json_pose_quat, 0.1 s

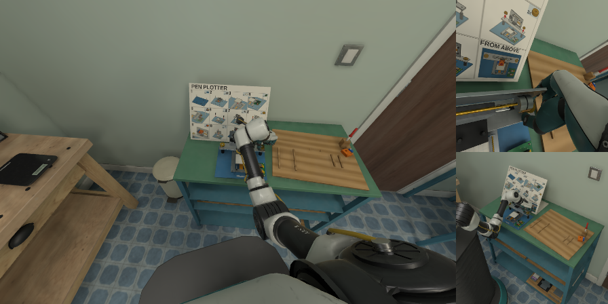R 551 -329 74, 1 -1 -100, 55 -84 2, 15, tips 15 27 124, 15 69 125, 7 45 63, -10 43 56, -22 42 51. Base. Head -15 48. Camera 82 -23 655, 62 -17 -76, -26 -97 1
{"arm": {"position": [0.551, -0.329, 0.074], "rotation": [0.008, 0.958, 0.287, 0.005], "gripper": 0.015, "thumb": [0.015, 0.027, 0.124], "index": [0.015, 0.069, 0.125], "middle": [0.007, 0.045, 0.063], "ring": [-0.010, 0.043, 0.056], "little": [-0.022, 0.042, 0.051]}, "base": [0.000, 0.000, 0.000], "head": [-0.260, 0.837]}

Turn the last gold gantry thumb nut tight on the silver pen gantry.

{"arm": {"position": [0.551, -0.328, 0.074], "rotation": [0.008, 0.958, 0.286, 0.004], "gripper": 0.024, "thumb": [0.016, 0.019, 0.125], "index": [0.015, 0.072, 0.125], "middle": [0.007, 0.044, 0.071], "ring": [-0.010, 0.041, 0.063], "little": [-0.021, 0.040, 0.057]}}
